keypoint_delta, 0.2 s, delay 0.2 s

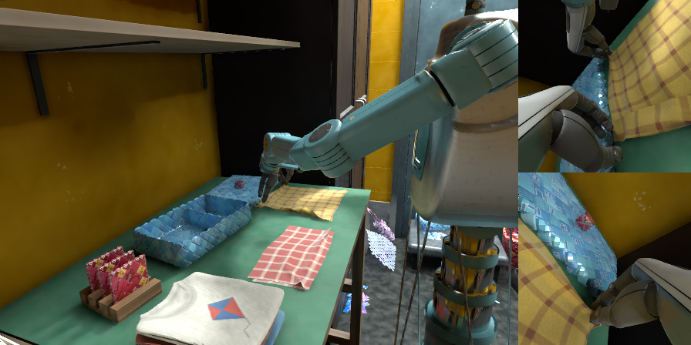R 75 431 1267, -5 94 33, -87 -21 46, 0, tips 15 40 126, 22 51 126, 4 48 126. L -3 412 1067, -28 96 -1, 4 0 -100, 24, tips 16 -27 124, 21 -66 125, 4 -66 125. Base. Camera 1258, -1 30 96, 100 5 0

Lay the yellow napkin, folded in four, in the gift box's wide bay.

R500500500t500514495i499493497m500495497 L510478505535507498534507507t500500500i500499500m500500500 B500500500
